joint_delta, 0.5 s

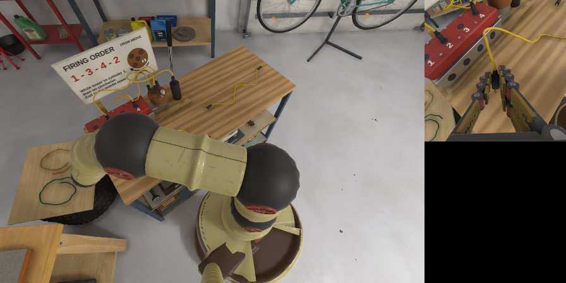R joints -40 7 65 73 -64 50 -39, 581 217 156, 52 -46 -72, -74 -66 -12, 15. Torso joints 265. Base. Camera 27 156 958, 37 -30 -88, -62 -79 0

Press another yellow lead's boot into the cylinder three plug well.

R539520593454109607607485 B500500500
